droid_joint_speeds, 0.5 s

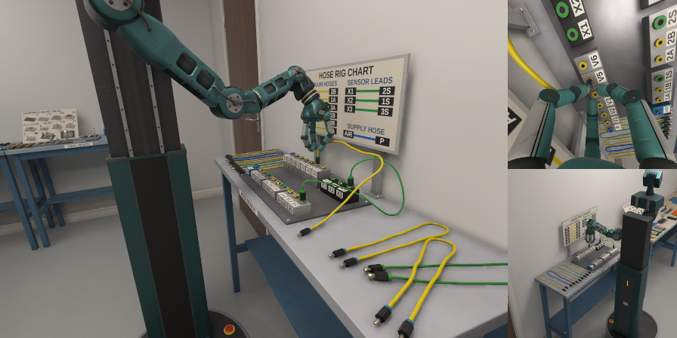R joints -104 42 69 -36 -89 -121, 9 549 1022, 0 4 -100, -77 -64 -2, 17, tips 0 -17 152, 14 8 152, -15 8 152. Torso joints 790. Base. Camera 778 65 1230, -91 30 -30, 33 94 -6

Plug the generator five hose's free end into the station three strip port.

[-0.02, -0.21, 0.96, -0.04, -0.34, -0.24, 0.87, 0.000, 0.003, 0.000, -0.001, -0.002, 0.000, 0.003, -0.001, -0.001, 0.000, 0.000, 0.000, 0.000]
